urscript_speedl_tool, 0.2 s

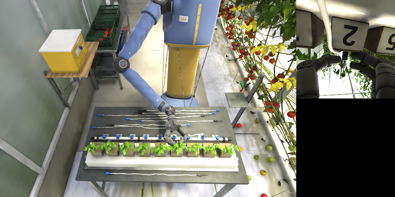R 145 1098 535, 10 1 -99, 99 7 10, 23, tips 0 -23 159, 15 22 160, -15 22 160. Base. Camera 2056, -3 77 64, 100 4 0

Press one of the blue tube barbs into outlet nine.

speedl(in_tool([-0.011, -0.004, -0.039, 0.00, 0.00, 0.00]), a=5)
rq_move(218)
set_thumb([0.000, 0.000, 0.000])
set_index([0.000, 0.000, 0.000])
set_middle([0.000, 0.000, 0.000])
set_base([0.000, 0.000, 0.00])
